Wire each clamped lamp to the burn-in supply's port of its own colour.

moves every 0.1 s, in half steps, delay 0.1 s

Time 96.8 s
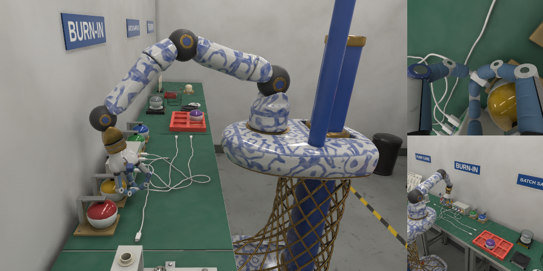C522 R451627439532595500405532499014t500482633i512506632m488506632e485520474

R496504502
R498506503
R498506503
hold
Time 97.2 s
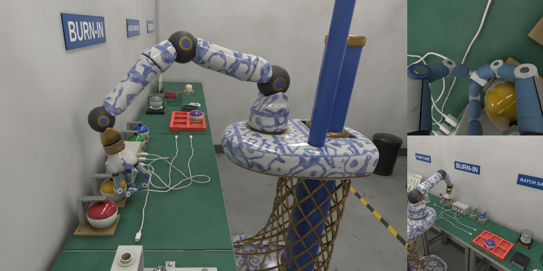C522 R450628439532595500405532499014t500482633i512505632m488506632e484521474

R496500502
R494498501t500506497i492498497
R496498499
R496498499
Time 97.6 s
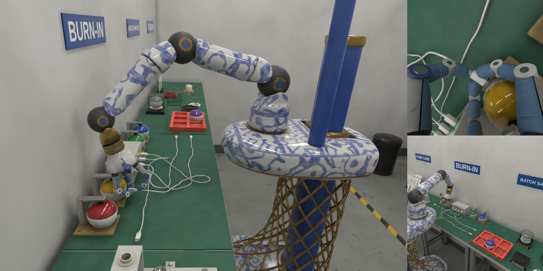C522 R449628439532595500405532499014t500481634i512504632m488505632e484522474

hold
Ri492498496m508497496
hold
Rt500508495i490497495m509496495
R494498501t500513492i485494490m515493490
R490496500t500516489i481492485m519491485
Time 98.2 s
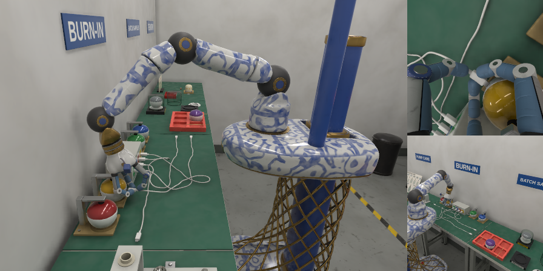C522 R449628439532595501405532499013t500481634i512504633m488505633e484522474

R488496499i481492485
R486494500
R486494500i482493486m518492486
R486494500i482493487m518492487
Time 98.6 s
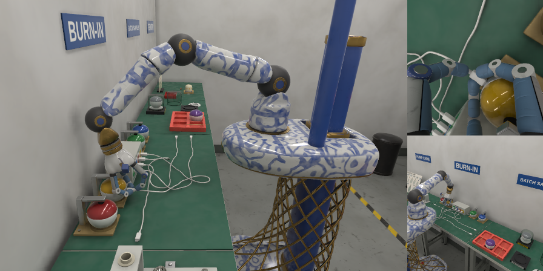C522 R448628439533594501406533499013t500481635i511503633m489504633e484523474

R486492500t500515489i483493487m517493487
Rt500515490i483494488m517493488
R487494501t500515490i484495488m516494488
Ri485495489m515495489
Rt500514491i486495490m514495490
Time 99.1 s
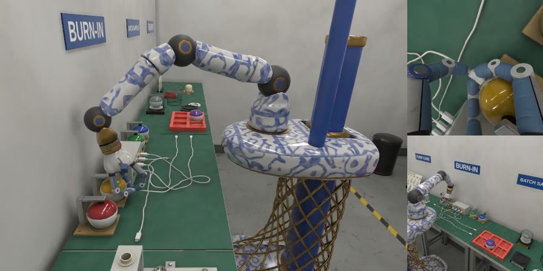C522 R447628439533594501406533499013t500480636i511502634m488503634e484524474

R492496502t500511493i491498493m509498493
R497496501t500504496i501504497m500503497
R499496502t500499497i507507499m493507499
R502496501t500498497i508508499m493508499
R504494501t500498498i507508500m493507500
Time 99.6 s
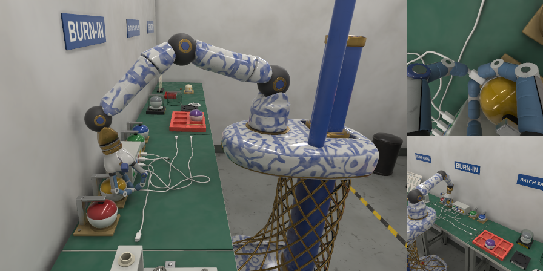C522 R447628439532595501405532499017t500480635i514505632m487505632e484523474

R510492500i505507500m497503500
R520480499500498500500i502503501
R532468495500494500500i500499500
R546466483498482503500i499498500
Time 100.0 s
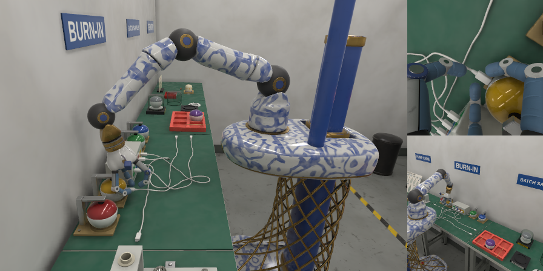C522 R450625439532595501405532498030t500478632i521513633m481511632e485519475

R552474470495470504500
R551484465495464504500i499499500
R544492465495462504500
R534496465495462504500
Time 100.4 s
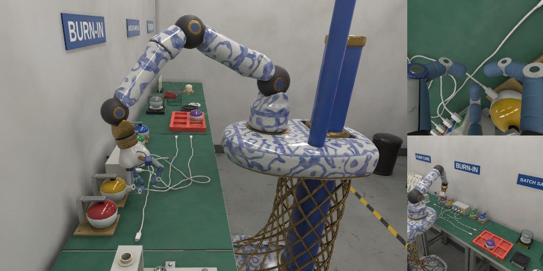C522 R461620433528596504407528476029t500478633i520511632m481511632e490510472

R523500467494464505500
R512502469494464505500
R507504468494462505500
R503504471495462507500
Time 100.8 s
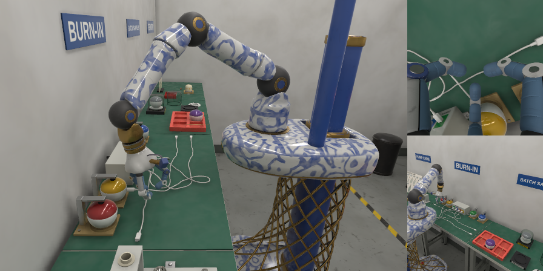C522 R465620426523597508416524451029t500478633i519511632m481511632e492508468

R502504470495462507500
R502504470495464504500
R502504472495464504500e498510492
R502504472494462505500
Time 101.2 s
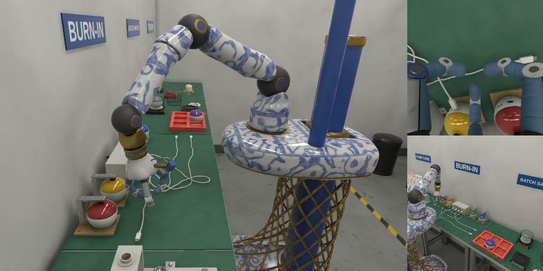C522 R465621420517598510433519429029t500478633i519511632m481511632e492509464

R503504471494464505500
R503504471494464505500
R502506470494462505500
R502506472494462505500
